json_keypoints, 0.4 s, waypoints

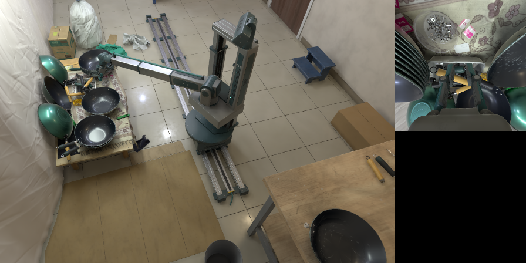R 516 -929 122, 32 -11 -94, 35 94 0, 25. Base. Camera 1148 1002 1827, -43 -43 -79, -75 66 5
{"arm": {"points": [478.0, -915.5, 235.0, 508.5, -950.6, 122.1, 524.2, -907.9, 122.2]}, "base": [0.0, 0.0, 0.000]}

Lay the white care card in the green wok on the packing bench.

{"arm": {"points": [477.6, -915.6, 212.7, 508.3, -950.9, 99.8, 524.0, -908.3, 99.9]}, "base": [0.1, 0.1, 0.000]}
